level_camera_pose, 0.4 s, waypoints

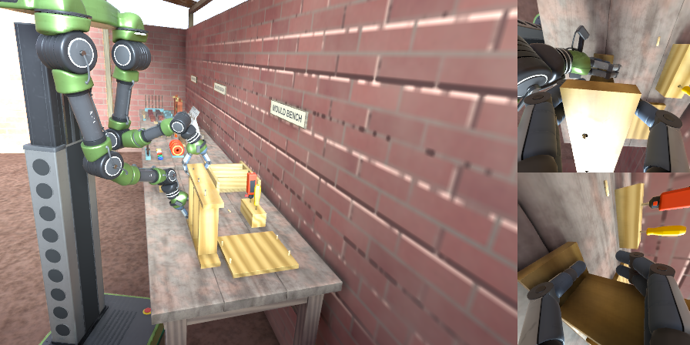R -217 684 1419, 87 47 15, 47 -88 7, 43, tips 0 -35 146, 12 25 147, -12 25 146. L -245 490 1417, 0 100 0, 94 0 33, 44, tips 0 30 143, 12 -31 145, -12 -31 145. Base. Camera 745, 3 31 95, 100 -8 0
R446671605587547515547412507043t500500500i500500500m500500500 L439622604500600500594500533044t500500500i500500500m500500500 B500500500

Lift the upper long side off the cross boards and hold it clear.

R445672604587548515547412508046t500498501 L439622604500600500594500533029t500469488i500524494m500525494
